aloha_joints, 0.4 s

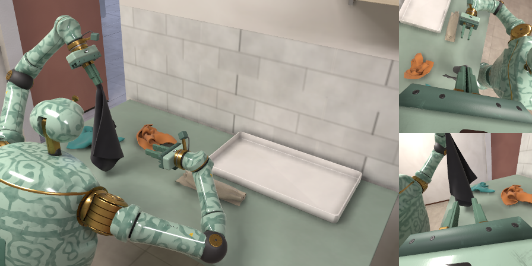R joints 72 62 -38 120 -53 58 110, 495 -121 181, 0 99 -10, 100 0 0, 30. L joints 151 35 -72 81 -85 122 -59, 472 102 396, 2 -57 -82, -100 -4 0, 3. Torso joints 110. Base. Camera -445 -943 972, 72 48 -50, 56 -83 2
[2.643, 0.604, -1.255, 1.407, -1.482, 2.129, -1.035, 0.02, 1.261, 1.080, -0.663, 2.088, -0.921, 1.011, 1.921, 0.27, 0.110, 0.000, 0.000, 0.000]

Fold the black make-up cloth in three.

[2.667, 0.622, -1.249, 1.463, -1.529, 2.066, -0.811, 0.03, 1.257, 1.110, -0.671, 2.140, -0.940, 0.951, 1.978, 0.27, 0.110, 0.000, 0.000, 0.000]
